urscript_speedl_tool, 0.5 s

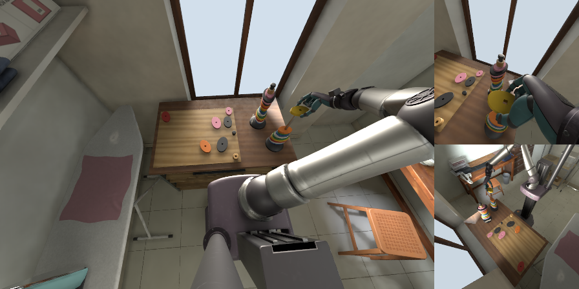R 407 550 478, -42 91 -3, -7 0 100, 34, tips 15 13 124, 15 79 125, 6 45 63, -10 43 56, -22 41 51. Base. Camera 1713, 0 89 46, 100 0 0

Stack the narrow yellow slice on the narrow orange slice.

speedl(in_tool([-0.027, 0.002, 0.066, 0.00, -0.03, 0.00]), a=5)
rq_move(205)
set_thumb([0.000, 0.000, 0.000])
set_index([0.000, 0.000, 0.000])
set_middle([0.000, 0.000, 0.000])
set_ring([0.000, 0.000, 0.000])
set_little([0.000, 0.000, 0.000])
set_base([0.000, 0.000, 0.000])
